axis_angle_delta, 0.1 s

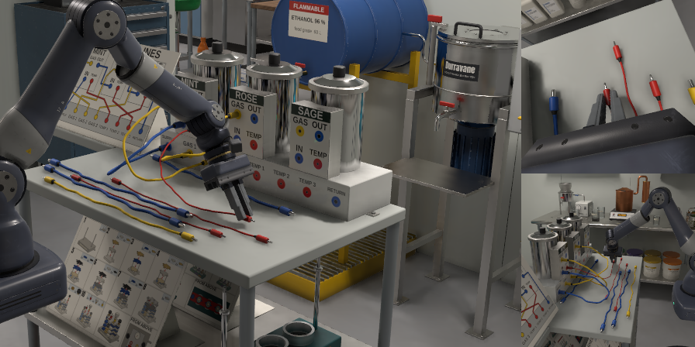R 532 -220 29, 2 -53 -85, -100 -2 -1, 11. Base. Camera -716 -1407 703, 70 64 -32, 68 -73 2

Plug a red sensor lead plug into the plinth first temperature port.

position: -0.1 0.8 1.3; rotation: -0.01 -0.12 0.99 5.5; gripper: 0.0
